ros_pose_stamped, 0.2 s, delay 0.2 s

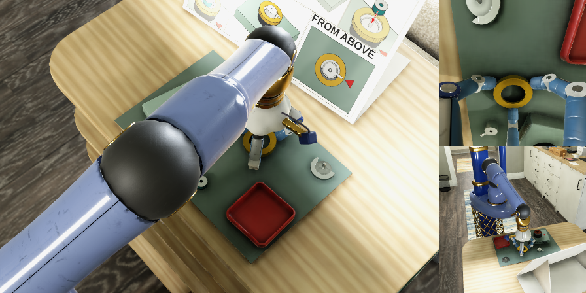R 583 -168 14, 0 0 -100, -71 71 0, 56, tips 0 -36 140, 31 19 139, -31 18 139. Base. Camera 84 -344 933, 44 22 -87, 45 -89 0
pose: {position: {x: 0.5835, y: -0.1675, z: 0.0141}, orientation: {x: -0.381, y: 0.924, z: 0.000, w: 0.002}}
gripper: {position: 0.0558}
thumb: {thumb_x: 0.0000, thumb_y: -0.0356, thumb_z: 0.1400}
index: {index_x: 0.0314, index_y: 0.0188, index_z: 0.1387}
middle: {middle_x: -0.0306, middle_y: 0.0179, middle_z: 0.1390}
base: {forward: 0.0000, left: 0.0000, turn_left: 0.000}

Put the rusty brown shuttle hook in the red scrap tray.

pose: {position: {x: 0.5836, y: -0.1675, z: 0.0325}, orientation: {x: -0.382, y: 0.924, z: 0.001, w: 0.002}}
gripper: {position: 0.0616}
thumb: {thumb_x: 0.0000, thumb_y: -0.0386, thumb_z: 0.1440}
index: {index_x: 0.0334, index_y: 0.0198, index_z: 0.1426}
middle: {middle_x: -0.0338, middle_y: 0.0194, middle_z: 0.1429}
